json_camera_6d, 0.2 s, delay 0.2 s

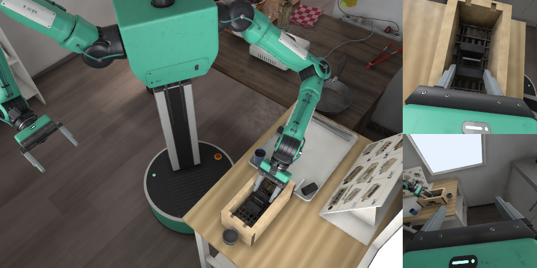R -431 63 1027, 72 69 -10, -66 62 -42, 110. L 234 223 1277, -33 86 39, -74 -49 45, 62. Base. Camera 1242, -6 -62 -78
{"right": {"position": [-0.431, 0.063, 1.027], "rotation": [0.234, -0.367, -0.900, -0.657, 0.623, -0.425], "gripper": 0.110}, "left": {"position": [0.234, 0.223, 1.277], "rotation": [-0.583, 0.142, -0.800, -0.742, -0.494, 0.453], "gripper": 0.062}, "base": [0.000, 0.000, 0.000]}

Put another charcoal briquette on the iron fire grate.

{"right": {"position": [-0.431, 0.063, 1.027], "rotation": [0.234, -0.368, -0.900, -0.657, 0.622, -0.425], "gripper": 0.110}, "left": {"position": [0.246, 0.195, 1.229], "rotation": [-0.536, 0.162, -0.829, -0.791, -0.441, 0.425], "gripper": 0.062}, "base": [0.000, 0.000, 0.000]}
